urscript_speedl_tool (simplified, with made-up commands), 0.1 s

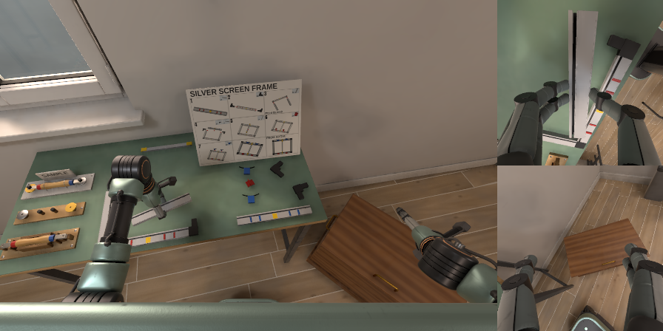R 482 648 216, 46 73 50, 63 13 -77, 126, tips 0 -75 146, 12 74 147, -12 74 147. L -290 723 323, 0 100 1, 44 0 -90, 26, tips 0 21 145, 12 -22 146, -12 -22 146. Base. Head 0 56. Camera 802, 0 83 56, 100 0 0

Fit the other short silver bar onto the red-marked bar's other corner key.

right: speedl(in_tool([0.000, -0.014, 0.007, 0.00, 0.00, 0.00]), a=5)
right: rq_move(0)
right: set_thumb([0.000, 0.000, 0.000])
right: set_index([0.000, 0.000, 0.000])
right: set_middle([0.000, 0.000, 0.000])
left: speedl(in_tool([0.001, -0.012, 0.009, -0.02, -0.02, 0.00]), a=5)
left: rq_move(233)
left: set_thumb([0.000, 0.000, 0.000])
left: set_index([0.000, 0.000, 0.000])
left: set_middle([0.000, 0.000, 0.000])
set_base([0.006, 0.003, 0.00])
set_head([0.00, 0.00])
